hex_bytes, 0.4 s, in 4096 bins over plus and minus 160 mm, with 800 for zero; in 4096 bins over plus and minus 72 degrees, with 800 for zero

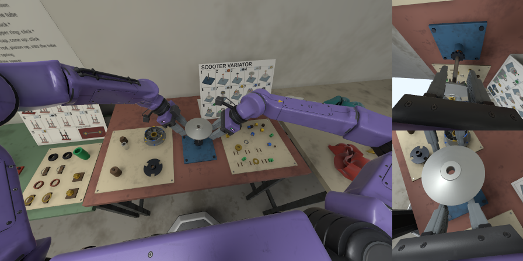R 72 461 344, -57 82 7, 13 0 99, 40. L -52 457 361, 57 82 -7, 13 0 99, 41. Base. Head -9 53. Camera 604, 0 80 61, 100 0 0

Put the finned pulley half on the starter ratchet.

7E580880F8008008009308037F781A80080080091E800800800800800
